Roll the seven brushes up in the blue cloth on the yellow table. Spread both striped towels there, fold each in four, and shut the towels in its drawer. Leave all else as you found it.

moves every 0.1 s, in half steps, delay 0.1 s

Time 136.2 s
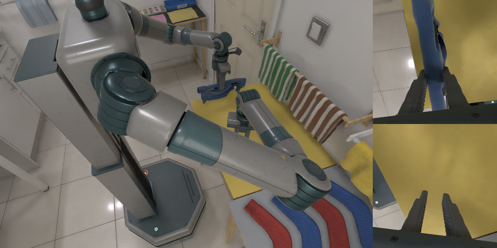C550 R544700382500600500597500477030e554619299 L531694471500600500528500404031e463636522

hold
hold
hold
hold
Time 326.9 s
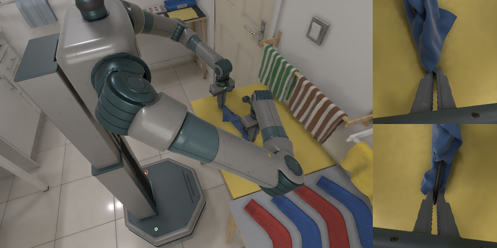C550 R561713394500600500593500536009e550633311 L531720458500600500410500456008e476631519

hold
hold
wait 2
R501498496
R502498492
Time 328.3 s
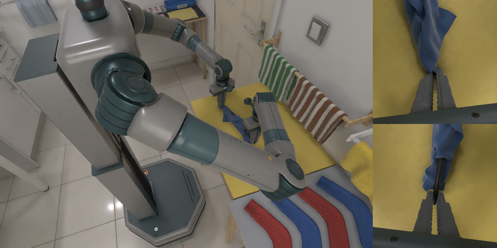C550 R563713391500600500593500535009e550633308 L531720458500600500410500456008e476631519

R505496485
R505498485
R505498485
R503498484
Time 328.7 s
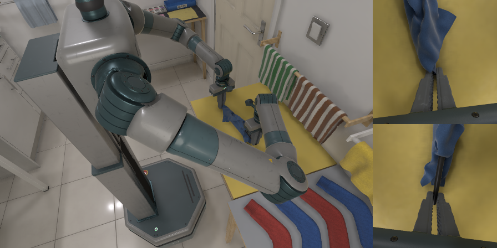C550 R564713389500600500593500536009e549632306 L531720458500600500410500456008e476631519

R503496484
R503496484
R505496485
R505498483
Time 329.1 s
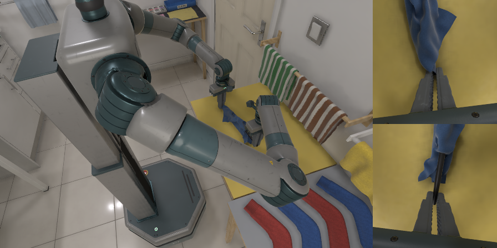C550 R564713387500600500593500536009e549631304 L531720458500600500410500456008e476631519

R505498483
R505498485
R502498486
R502498486
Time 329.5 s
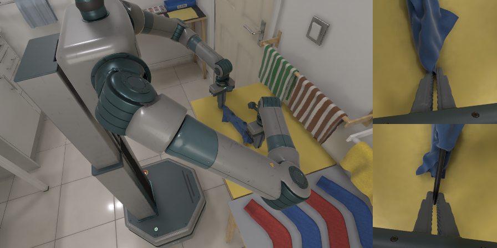C550 R566713384500600500593500536009e549631302 L531720458500600500410500456008e476631519

R503498484
R505498485
R505498485
R505498485
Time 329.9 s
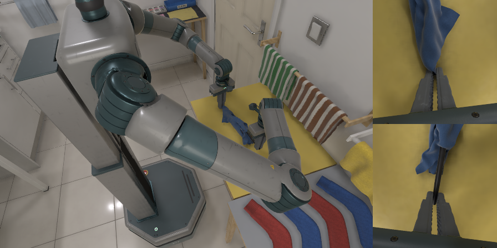C550 R566712382500600500593500536009e549630300 L531720458500600500410500456008e476631519

R505498485
R505496485
R505496485
R505496485
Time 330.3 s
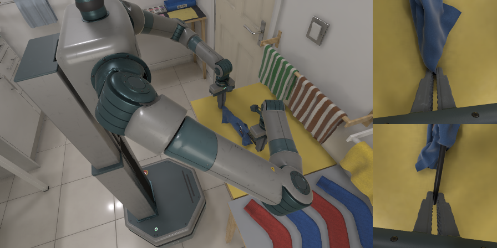C550 R567712380500600500593500536009e549630298 L531720458500600500410500456008e476631519

R505498485
R505498485
R505498485
R502498486
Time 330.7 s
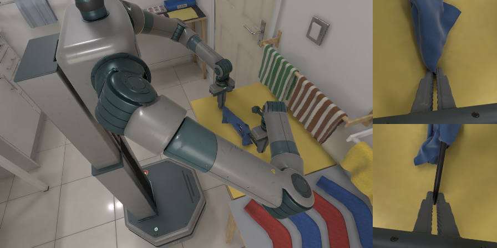C550 R568712377500600500593500536009e548629296 L531720458500600500410500456008e476631519

R502498486
R502498486
R505496485
R505496485
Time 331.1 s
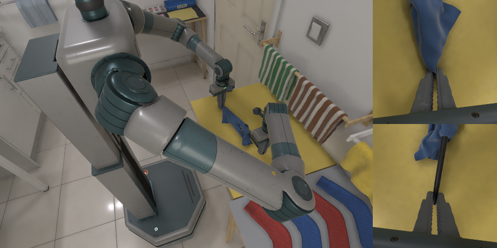C550 R569712375500600500593500536009e548629295 L531720458500600500410500456008e476631519

R505496485
R505498485
R505498485
R505498485
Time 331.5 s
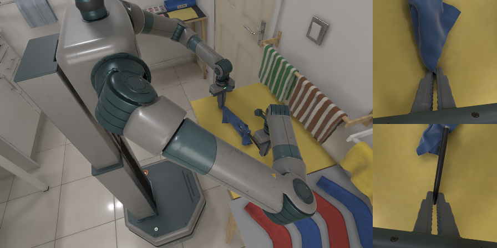C550 R570712373500600500593500536009e548628293 L531720458500600500410500456008e476631519

R505498485
R502498486
R502498486
R502496486
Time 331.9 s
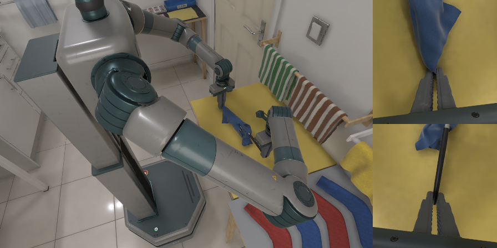C550 R571712371500600500593500536009e547627291 L531720458500600500410500456008e476631519

R505496485
R505496485
R505498485
R505498485
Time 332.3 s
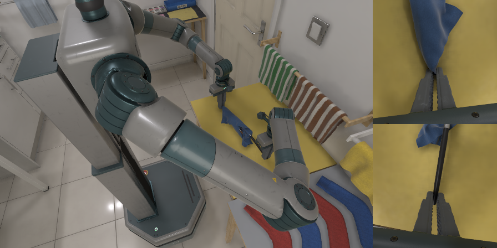C550 R572712369500600500593500536009e547627289 L531720458500600500410500456008e476631519

R505498485
R505498485
R503498484
R503498484
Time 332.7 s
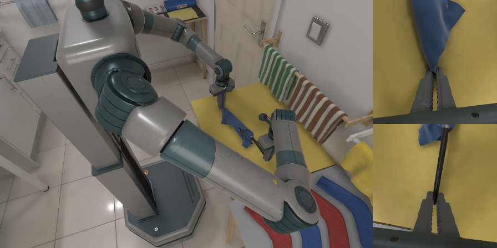C550 R573712366500600500593500536009e547626288 L531720458500600500410500456008e476631519

R503496484
R505496485
hold
R502498492
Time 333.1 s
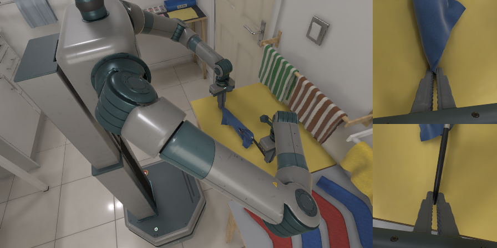C550 R574712364500600500593500536009e546625286 L531720458500600500410500456008e476631519

hold
hold
hold
hold
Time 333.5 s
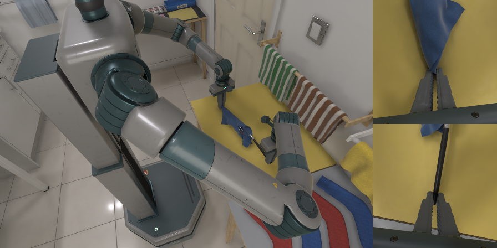C550 R574712363500600500593500536009e546625285 L531720458500600500410500456008e476631519

hold
R498498501
hold
hold
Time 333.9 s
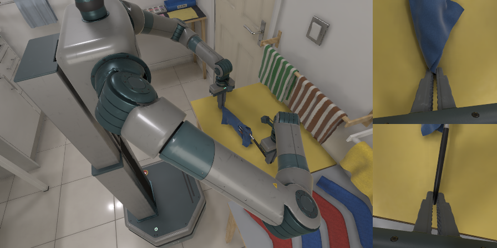C550 R574712363500600500593500536009e546625285 L531720458500600500410500456008e476631519

hold
hold
hold
hold
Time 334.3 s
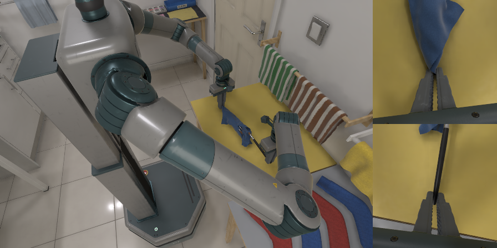C550 R574712363500600500593500536009e546625285 L531720458500600500410500456008e476631519

hold
hold
hold
hold
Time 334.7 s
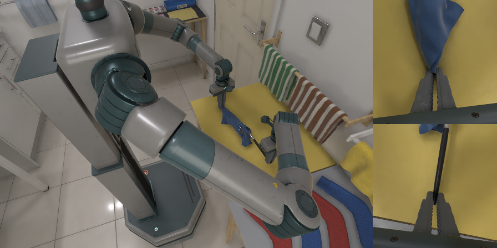C550 R574712363500600500593500536009e546625285 L531720458500600500410500456008e476631519

hold
hold
hold
hold
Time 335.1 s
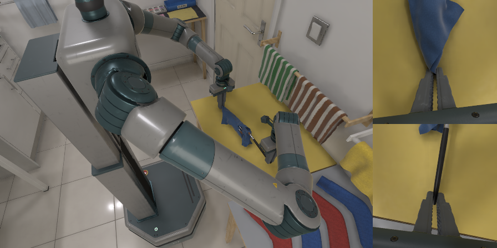C550 R574712363500600500593500536009e546625285 L531720458500600500410500456008e476631519

hold
hold
hold
hold
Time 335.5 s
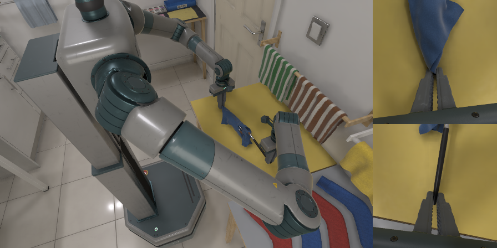C550 R574712363500600500593500536009e546625285 L531720458500600500410500456008e476631519

hold
hold
hold
hold
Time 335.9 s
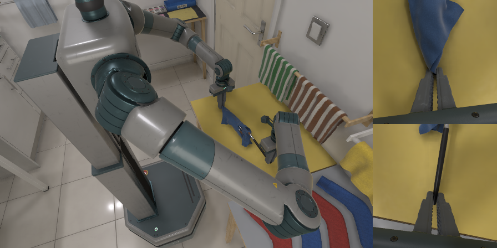C550 R574712363500600500593500536009e546625285 L531720458500600500410500456008e476631519

hold
hold
hold
hold
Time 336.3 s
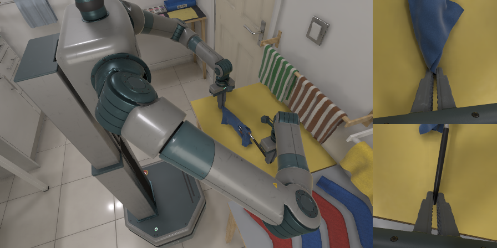C550 R574712363500600500593500536009e546625285 L531720458500600500410500456008e476631519

hold
hold
hold
hold
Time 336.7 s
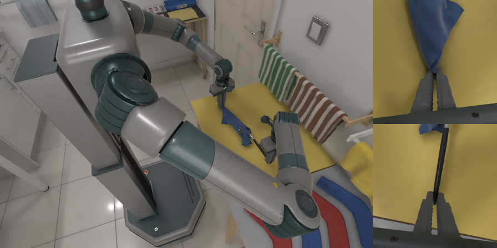C550 R574712363500600500593500536009e546625285 L531720458500600500410500456008e476631519

hold
hold
hold
hold
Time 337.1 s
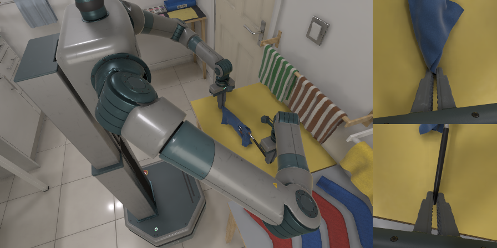C550 R574712363500600500593500536009e546625285 L531720458500600500410500456008e476631519

hold
hold
hold
hold
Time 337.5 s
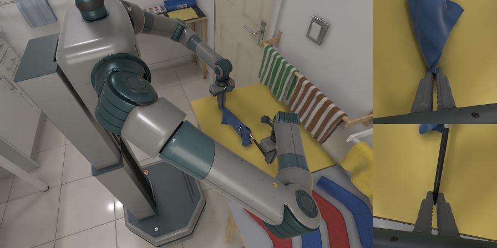C550 R574712363500600500593500536009e546625285 L531720458500600500410500456008e476631519

hold
hold
hold
hold
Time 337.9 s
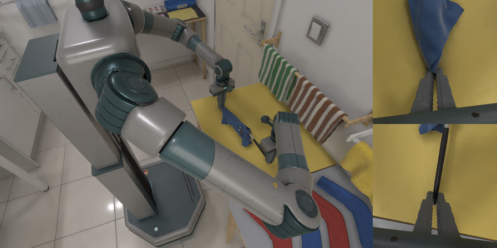C550 R574712363500600500593500536009e546625285 L531720458500600500410500456008e476631519

hold
hold
hold
hold
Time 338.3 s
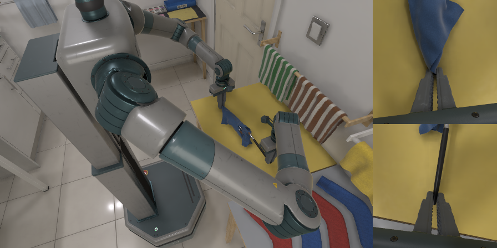C550 R574712363500600500593500536009e546625285 L531720458500600500410500456008e476631519

hold
hold
hold
hold
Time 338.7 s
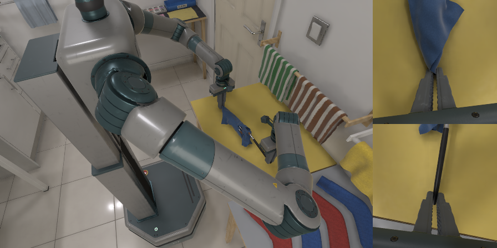C550 R574712363500600500593500536009e546625285 L531720458500600500410500456008e476631519

hold
hold
R500496494
R502494488
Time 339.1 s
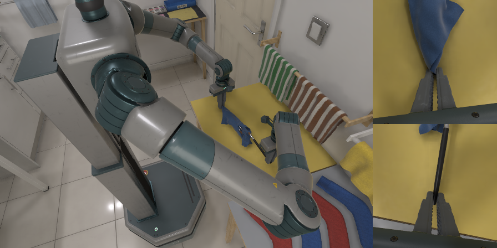C550 R574712363500600500593500536009e546625285 L531720458500600500410500456008e476631519

R503490482
R507488477
R508488475
R508488473
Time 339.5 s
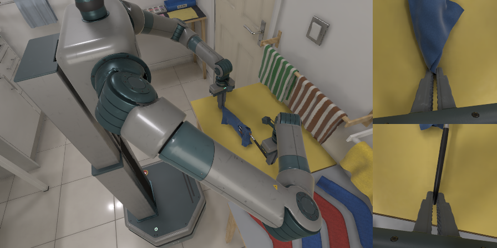C550 R575711361500600500593500536009e546624284 L531720458500600500410500456008e476631519

R508488475
R506490479
hold
hold
